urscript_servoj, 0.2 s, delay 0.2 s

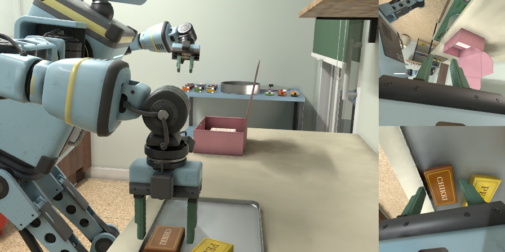R joints 113 98 -95 94 91 -79 94, 348 -635 850, 0 1 -100, 99 -14 0, 72. L joints 100 94 -61 111 143 -84 -70, 368 360 1046, -3 -77 -64, 100 0 -4, 36. Torso joints 385. Base. Camera 381 -1272 1168, 1 98 -21, 100 0 2
servoj([1.9691, 1.7142, -1.6578, 1.6447, 1.5817, -1.3872, 1.6412]) # right
rq_move(89) # right
servoj([1.7412, 1.6379, -1.0611, 1.9432, 2.4904, -1.4635, -1.2143]) # left
rq_move(171) # left
set_torso([0.385])
set_base([0.000, 0.000, 0.0000])

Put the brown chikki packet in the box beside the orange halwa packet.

servoj([1.9687, 1.7136, -1.6569, 1.6443, 1.5819, -1.3877, 1.6500]) # right
rq_move(142) # right
